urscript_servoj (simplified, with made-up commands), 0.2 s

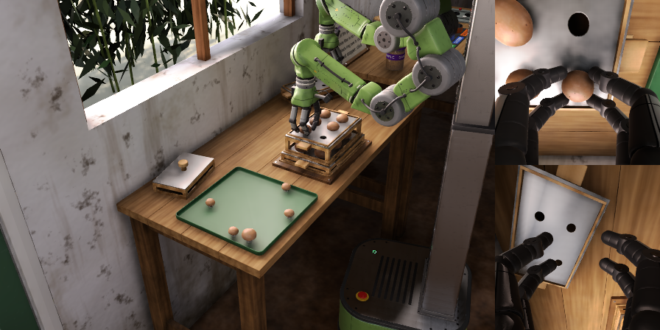R joints 30 -21 76 51 130 135 -65, 429 -397 130, 0 0 -100, -96 26 0, 54, tips 18 -35 147, 18 35 147, -18 35 147, -18 -35 147. L joints -20 -35 64 83 119 149 34, 376 87 125, 0 0 -100, 27 96 0, 23, tips 19 19 146, 18 -19 146, -18 -18 147, -18 19 146. Torso joints 751. Base. Camera -37 1559 960, 33 -78 -54, -93 -36 -5
right: servoj([0.5178, -0.3673, 1.3221, 0.8987, 2.2629, 2.3534, -1.1283])
right: rq_move(146)
right: set_thumb([0.018, -0.035, 0.147])
right: set_index([0.018, 0.035, 0.147])
right: set_middle([-0.018, 0.035, 0.147])
right: set_ring([-0.018, -0.035, 0.147])
left: servoj([-0.3563, -0.6031, 1.1246, 1.4523, 2.0770, 2.5993, 0.5947])
left: rq_move(209)
left: set_thumb([0.019, 0.019, 0.146])
left: set_index([0.018, -0.019, 0.146])
left: set_middle([-0.018, -0.018, 0.147])
left: set_ring([-0.018, 0.019, 0.146])
set_torso([0.751])
set_base([0.000, 0.000, 0.0000])

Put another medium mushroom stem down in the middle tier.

right: set_index([0.018, 0.034, 0.147])
right: set_ring([-0.018, -0.036, 0.147])
left: rq_move(187)
left: set_thumb([0.019, 0.026, 0.146])
left: set_index([0.018, -0.026, 0.146])
left: set_middle([-0.018, -0.026, 0.147])
left: set_ring([-0.018, 0.026, 0.146])
